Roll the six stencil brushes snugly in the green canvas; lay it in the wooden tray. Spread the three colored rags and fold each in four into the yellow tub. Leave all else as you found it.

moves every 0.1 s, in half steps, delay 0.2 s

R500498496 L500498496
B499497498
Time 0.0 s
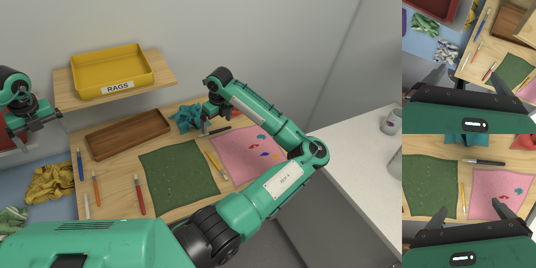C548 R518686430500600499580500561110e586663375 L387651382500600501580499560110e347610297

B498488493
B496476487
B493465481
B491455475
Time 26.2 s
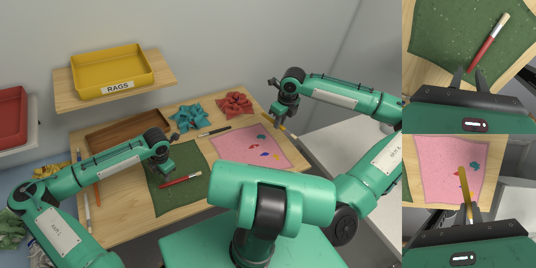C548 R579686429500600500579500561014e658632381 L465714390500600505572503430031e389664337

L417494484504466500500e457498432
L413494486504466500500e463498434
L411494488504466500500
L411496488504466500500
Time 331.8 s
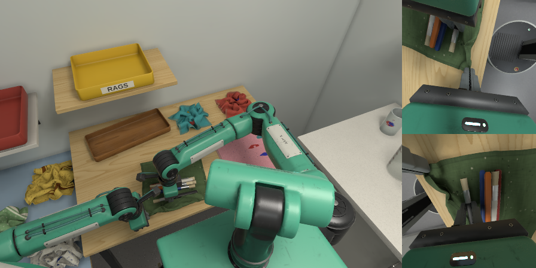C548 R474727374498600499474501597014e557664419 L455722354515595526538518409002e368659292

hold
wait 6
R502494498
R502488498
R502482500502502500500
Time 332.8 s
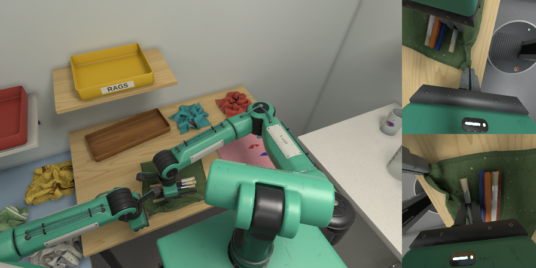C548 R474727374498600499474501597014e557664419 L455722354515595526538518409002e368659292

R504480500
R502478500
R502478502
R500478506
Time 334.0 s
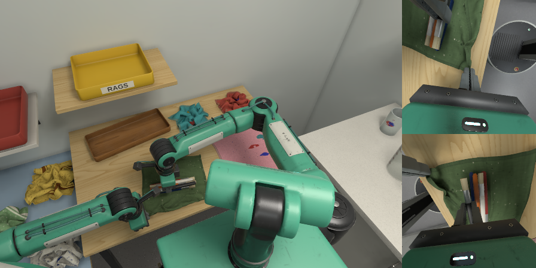C548 R473717379499600500476500597014e557659419 L455722354515595526538518409002e368659292

R495498518502502500500
R495500516
R497502514
R498502510
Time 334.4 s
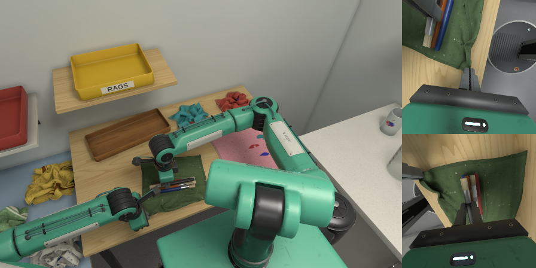C548 R471717383498600500477499597014e558659419 L455722354515595526538518409002e368659292

R500502506
R500502504
hold
hold
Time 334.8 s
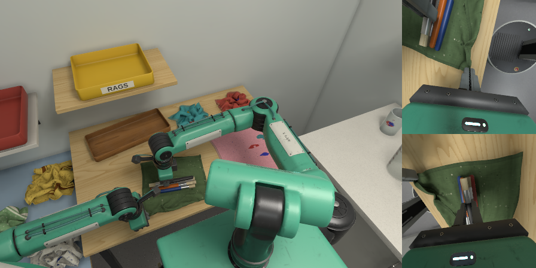C548 R470718385498600500477499597014e558659419 L455722354515595526538518409002e368659292

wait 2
R504500498498502500500
R504502498
R502504498500502500500
R502504498500502500500
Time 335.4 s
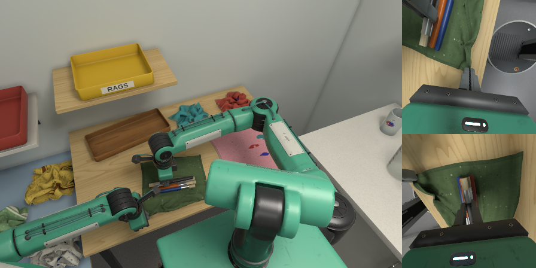C548 R470719385498600500478500598014e558660419 L455722354515595526538518409002e368659292

R502504498
R502502500500502500500
hold
hold
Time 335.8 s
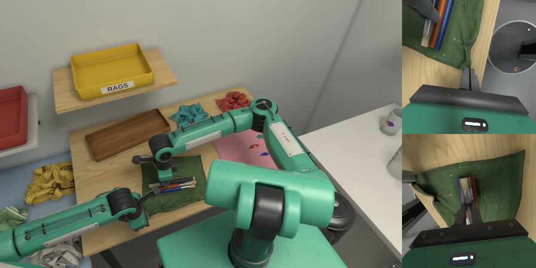C548 R470720385498600499479500598014e558661419 L455722354515595526538518409002e368659292

R504500498
hold
hold
hold
R502498500500500500510
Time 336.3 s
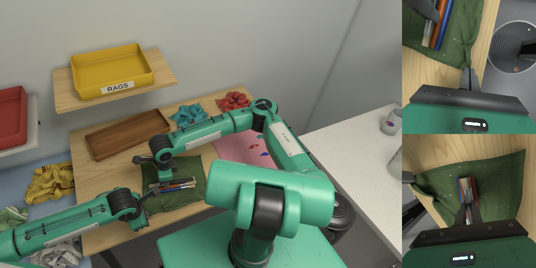C548 R470720385498600500480500598014e558661419 L455722354515595526538518409002e368659292

R502498500500500500505
hold
hold
hold
hold
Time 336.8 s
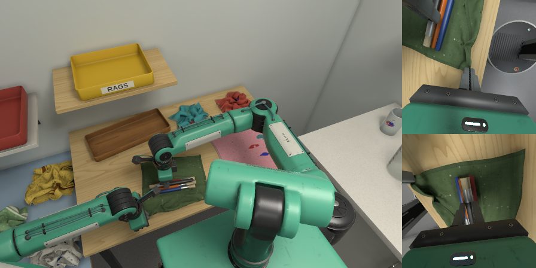C548 R470720386499600499480500598019e558661419 L455722354515595526538518409002e368659292

hold
hold
hold
hold
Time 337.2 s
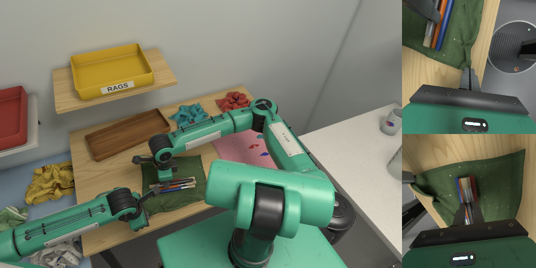C548 R470720386499600499480500598019e558661419 L455722354515595526538518409002e368659292

R502484498
R504472498
R508468498
R514470497
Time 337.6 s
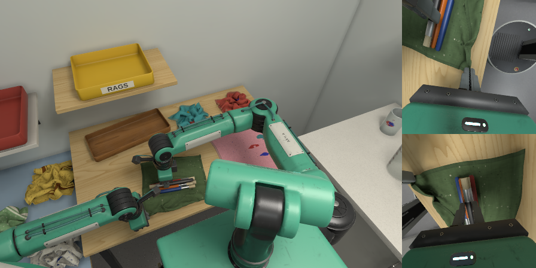C548 R470719385499600499480500598019e558660419 L455722354515595526538518409002e368659292

R530474495
R546480492500498500500
R554488491
R554492489500498502500
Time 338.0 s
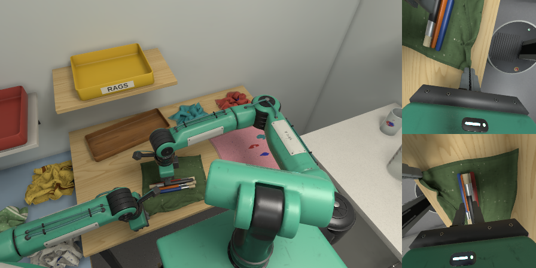C548 R473713385498600500480500598019e560657420 L455722354515595526538518409002e368659292

R549496488
R547500488
R547502486498500500500
R545502486
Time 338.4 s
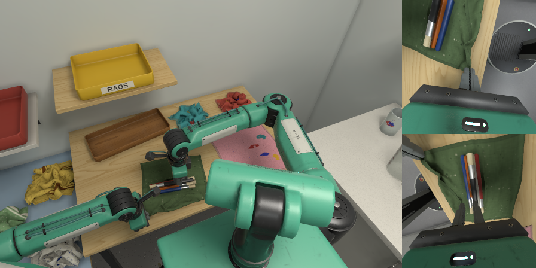C548 R484711383497600500478500598019e570657421 L455722354515595526538518409002e368659292

R543502486
R541502486500500502500
R533504488
R524504493
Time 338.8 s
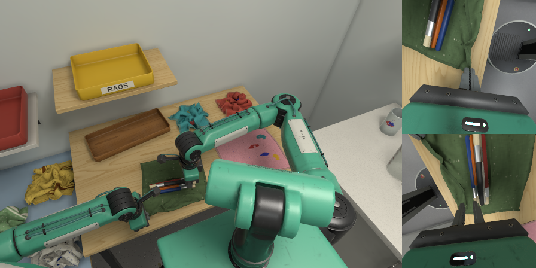C548 R493712380497600499478500598019e578658422 L455722354515595526538518409002e368659292

R512502495
hold
hold
R506500498492500498511
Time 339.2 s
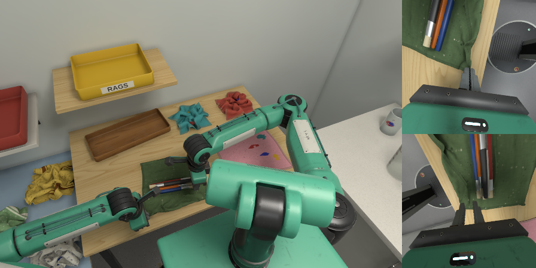C548 R498713379496600499478500598019e582659422 L455722354515595526538518409002e368659292

R508504498484502495500
R512510499478502493500
R514514499472502493500
R514516499470502491500
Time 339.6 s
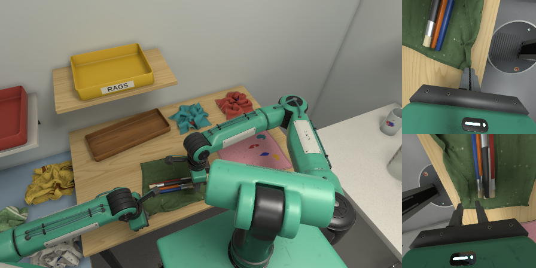C548 R499713378498600493479506598030e584660422 L455722354515595526538518409002e368659292

R512516497468502492500
R510518496468502492500
R510520494470500491500
R508522494474500491500
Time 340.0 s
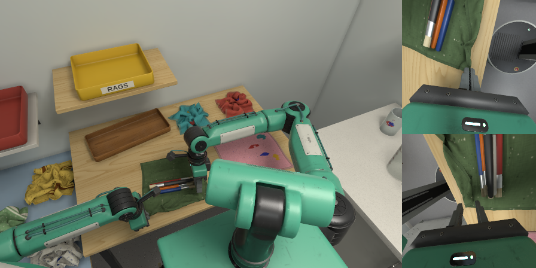C548 R501717378504596471481529594030e588667421 L455722354515595526538518409002e368659292

R506520494480502493500
R506516496488502497500
R504512496
hold
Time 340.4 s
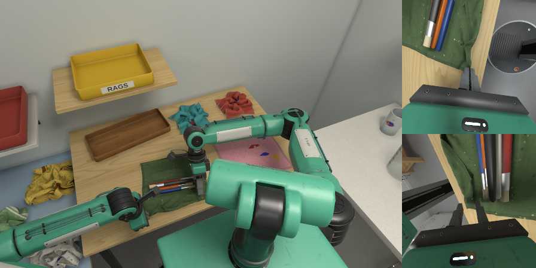C548 R502721377509587452484549586030e589674420 L455722354515595526538518409002e368659292

hold
hold
R502500500
hold
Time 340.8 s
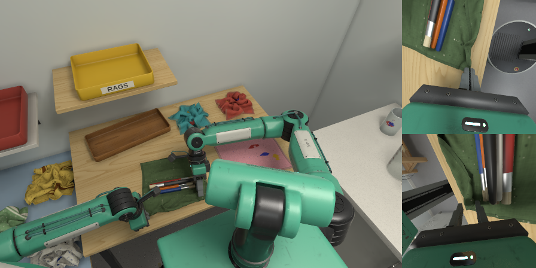C548 R503723377509586450485550585030e589676420 L455722354515595526538518409002e368659292

R502502498
hold
R502500498
R502500500
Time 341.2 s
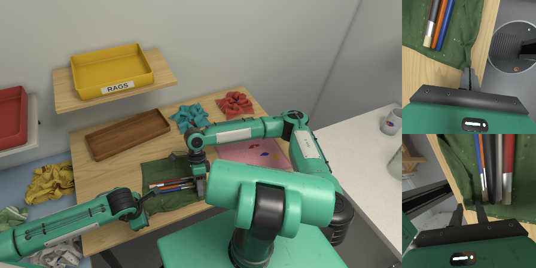C548 R502723377509586451485550585030e589676420 L455722354515595526538518409002e368659292

R502502500
hold
R502500498
R502500498
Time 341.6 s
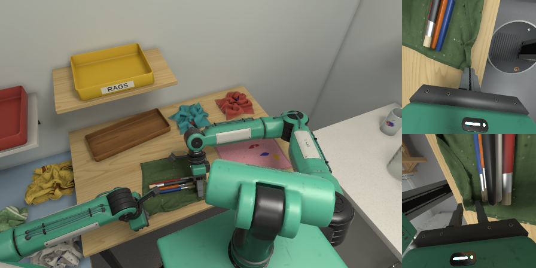C548 R502724377509586451485550585030e589676420 L455722354515595526538518409002e368659292

R502502498
hold
R502502498
hold
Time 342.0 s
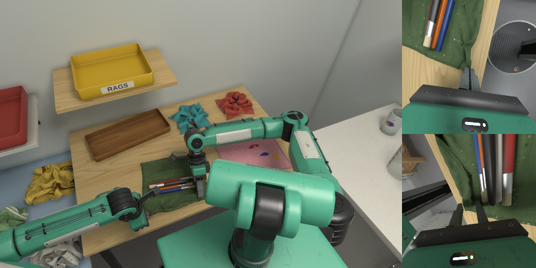C548 R503724377509586451485550585030e589676420 L455722354515595526538518409002e368659292

hold
hold
hold
hold
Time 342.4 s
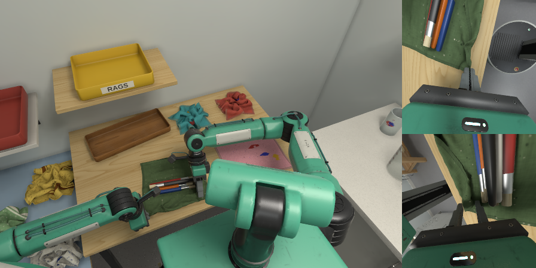C548 R503725377509586451485550585030e589676420 L455722354515595526538518409002e368659292

hold
hold
hold
hold
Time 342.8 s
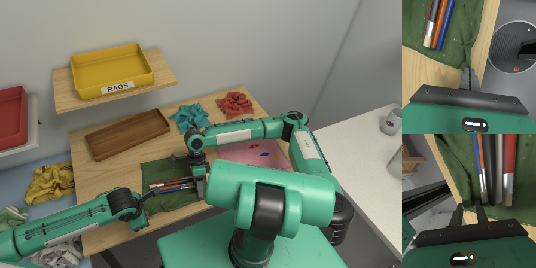C548 R503725377509586451485550585030e589676420 L455722354515595526538518409002e368659292

R502496498500498502500
R500496496
R500498494
R500498492
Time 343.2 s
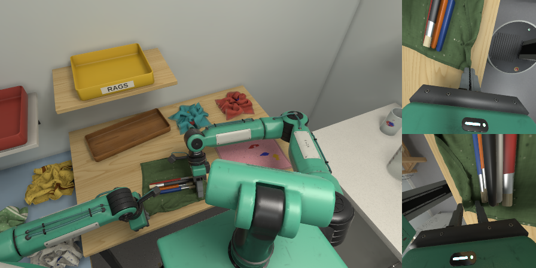C548 R502725377509586451484550585030e589676420 L455722354515595526538518409002e368659292

R500498490
R502498492
R504500492
R504500492
